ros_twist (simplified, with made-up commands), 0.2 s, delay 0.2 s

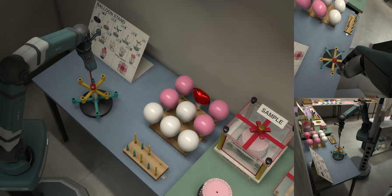R 318 456 340, -25 55 -80, 33 -72 -61, 3, tips 15 34 124, 16 57 125, 7 45 62. Base. Camera 574 -632 1597, 1 58 -82, 100 -1 1

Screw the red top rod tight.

twist: {linear: {x: -0.002, y: -0.003, z: 0.000}, angular: {x: 0.00, y: -0.01, z: -1.14}}
gripper: {position: 0.000}
thumb: {thumb_x: 0.000, thumb_y: 0.000, thumb_z: 0.000}
index: {index_x: 0.000, index_y: 0.000, index_z: 0.000}
middle: {middle_x: 0.000, middle_y: 0.000, middle_z: 0.000}
cmd_vel: {linear: {x: 0.000, y: 0.000}, angular: {z: 0.00}}
